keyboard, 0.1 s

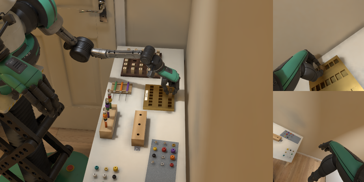R -255 557 591, -1 100 0, 95 1 -31, 96, tips 15 -12 123, 21 106 124, 4 106 125, -13 107 122, -28 104 102. L 152 992 1109, 2 100 0, -100 2 9, 4, tips 15 -34 124, 15 -61 125, 7 -45 63, -10 -43 56, -22 -42 51. Base. Camera 1036, 0 66 75, 100 0 0

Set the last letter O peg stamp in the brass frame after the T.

L> thumb 0 1 0 index 0 -1 0
